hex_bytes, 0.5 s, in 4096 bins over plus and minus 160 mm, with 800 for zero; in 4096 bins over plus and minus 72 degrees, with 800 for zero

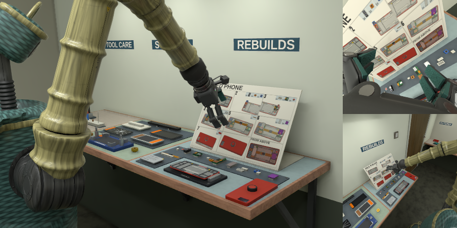R 169 305 1301, 45 77 46, -6 54 -84, 112. Camera 494, -1 23 97, 100 4 0

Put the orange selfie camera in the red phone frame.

6A98398E17A87788C0000
